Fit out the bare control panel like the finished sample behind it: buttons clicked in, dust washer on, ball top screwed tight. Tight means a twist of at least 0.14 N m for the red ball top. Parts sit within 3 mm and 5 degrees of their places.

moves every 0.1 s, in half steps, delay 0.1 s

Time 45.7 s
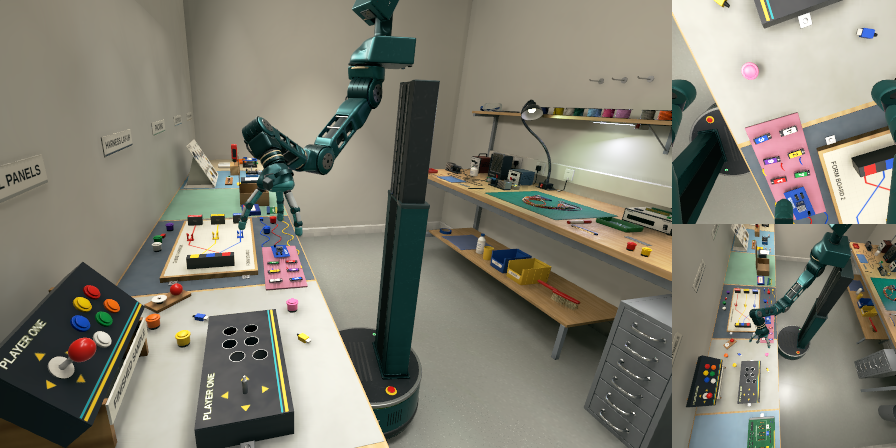C519 R461584470494600492417500556148t500416653i573542653m427542653e487550534

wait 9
R498500502
R486506514500504502500t500506500i495497500m505497500
R471512528501506506500t500512500i490494500m510494500
R455518546501510508500t500511500i490494500m510494500
R443522559501514510500t500509500i491495500m509495500
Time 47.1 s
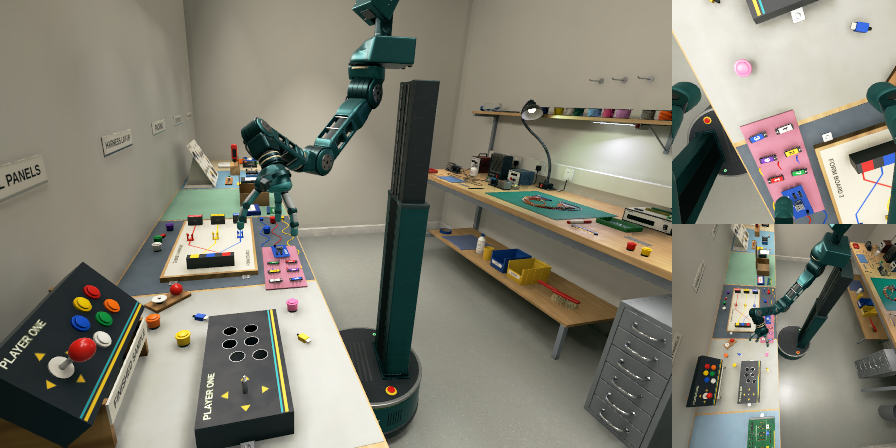C519 R458585473492599492418498558139t500422653i567539653m433539653e486551536

R436524570501516512500t500506500i491495500m509495500
R433526577504516514500t500505500i491495500m509495500
R435524578504516514500t500505500i491495500m509495500
R437522580502518514500t500507500i491495500m509495500
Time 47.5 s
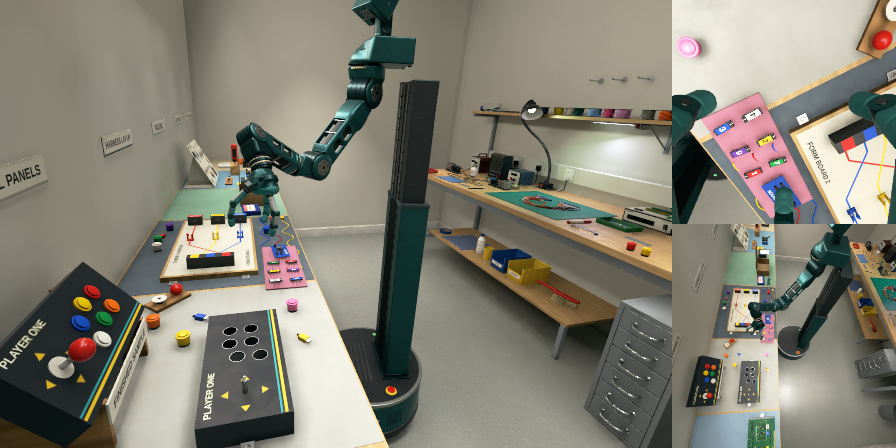C519 R444590488483598495426491567114t500432653i556532653m444532653e484557545

R440522584502518516500t500508500i491495500m509495500
R442522588504516516500t500508500i490494500m510494500
R446520589504516514500t500508500i490494500m510494500
R448520591504518514500t500508500i496498500m504498500
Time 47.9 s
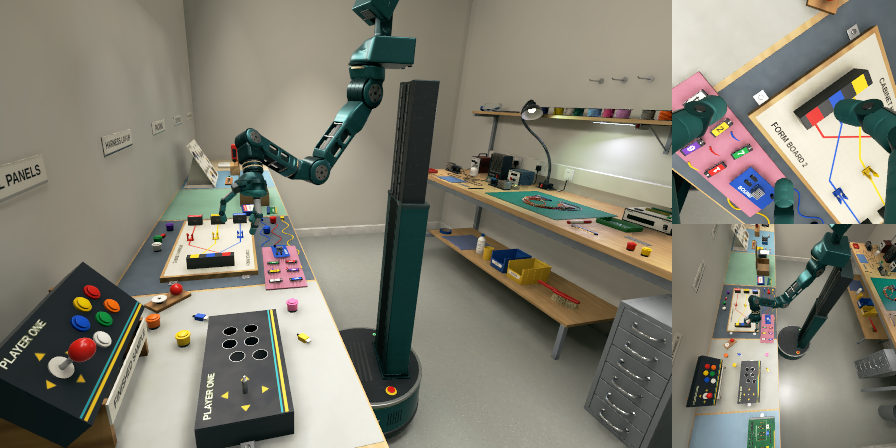C519 R430595506472596499437482575092t500441653i545526653m455526653e484563556

R453520592504518514500t500508500i496497500m504497500
R457518594502516514500t500509500
R461516597502516514500t500504499i492496498m508496498
R466518599504518514500t500519495i474485491m526485491
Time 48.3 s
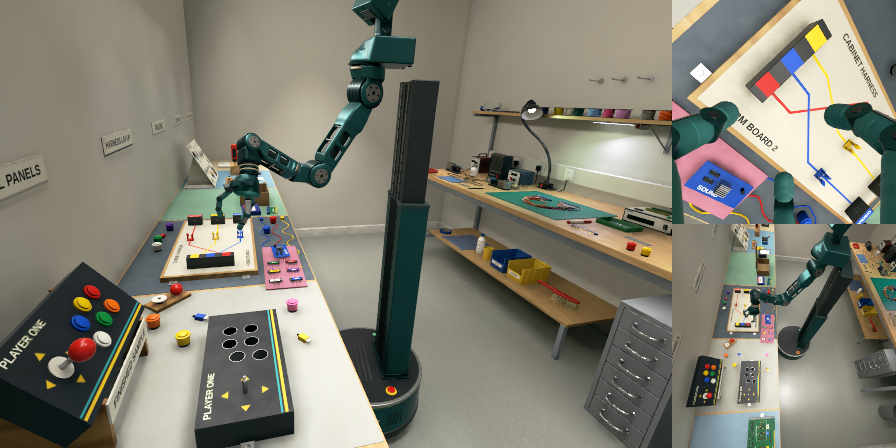C519 R420599527463593505449475582075t500452653i539522653m461522653e485568566

R470518600504518514500t500503500i501500500m499500500
R474518602504516514500i507504502m493504502
R478518601504516514500
R484516603504518516500
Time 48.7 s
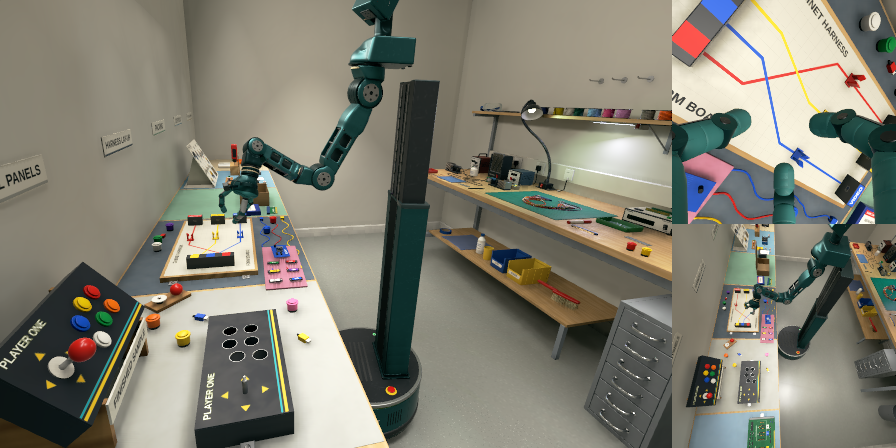C519 R412603549455588512463469588059t500459652i532518652m468518652e490573576

R490516604502518516500
R495518605502518514500
R498518605504518514500
R504518602504518514500
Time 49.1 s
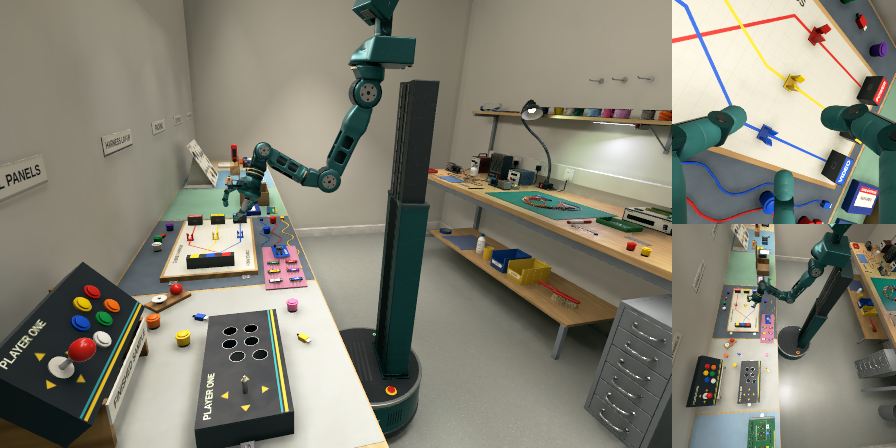C519 R410606572448583519478465591069t500457653i537521653m463521653e497577584

R510520602504516514500
R516520603504516514500
R520520602504518514500
R526520602504518514500
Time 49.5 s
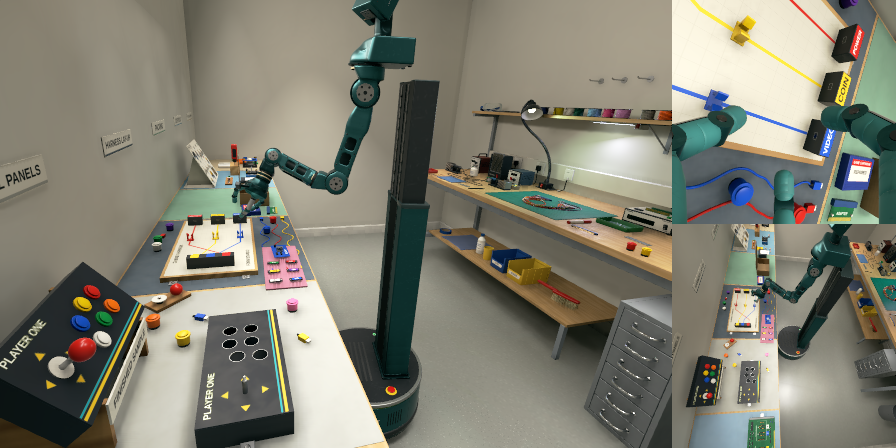C519 R411611595442577528493462592069t500457653i537521653m463521653e506579590

R532522599502518514500
R536524596502518514500
R541526592504518514500
R547528589504516514500
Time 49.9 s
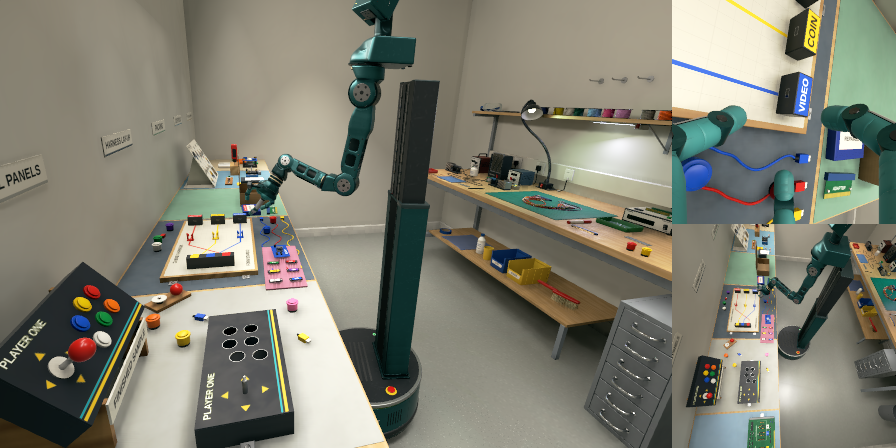C519 R418615618439570537510461591069t500457653i537521653m463521653e516581592

R548530579503516512500
R544528567503514510500
R534528548503512508500
R522522532503508506500
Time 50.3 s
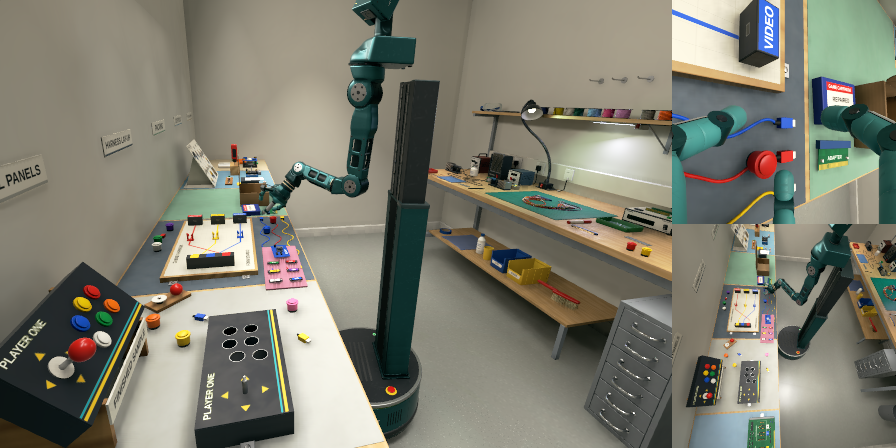C519 R428621636438564545524461589069t500457653i537521653m463521653e524582590

R512514515500504502500
hold
hold
hold
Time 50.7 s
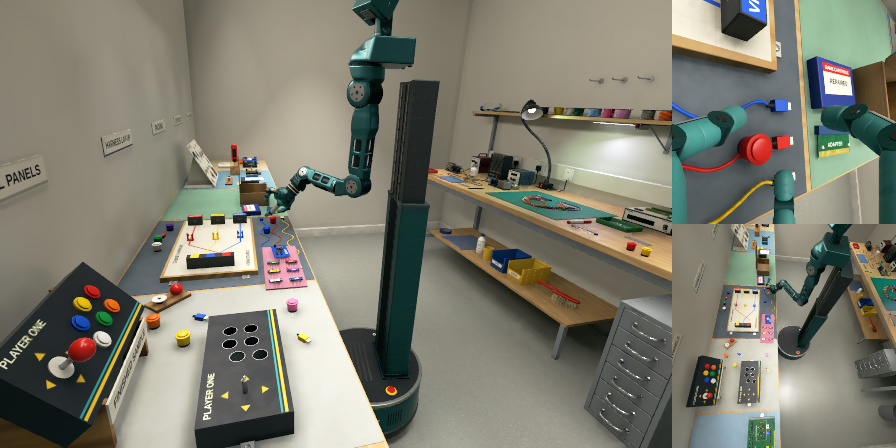C519 R431624640438562548528461588069t500457653i537521653m463521653e525582589

hold
R501516512t500503500i497499500m503499500
R503532522500500502500t500509500i493496500m507496500
R502540520t500512500i489494500m511494500
R501540512t500513500i489494500m511494500
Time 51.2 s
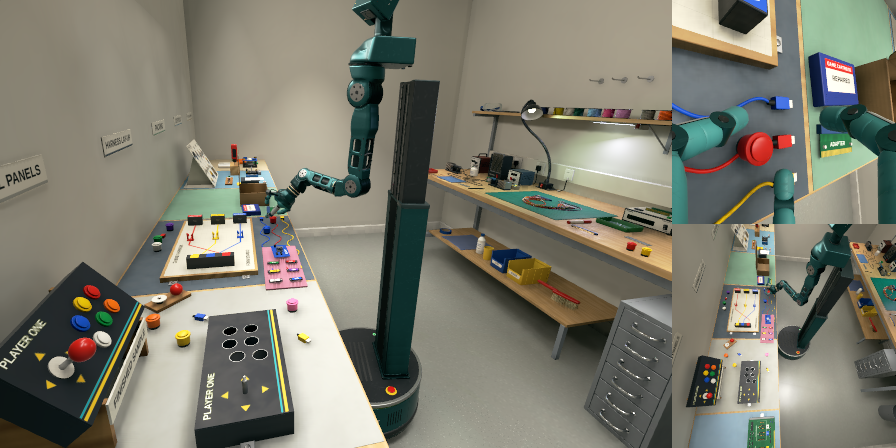C519 R431628642437562548528461588063t500460653i535520653m465520653e525582590

R500526504t500511500i490494500m510494500
R500510500t500504499i495497499m505497499
Rt500502500i498499500m502499500
Rt500503499i498499499m503498499
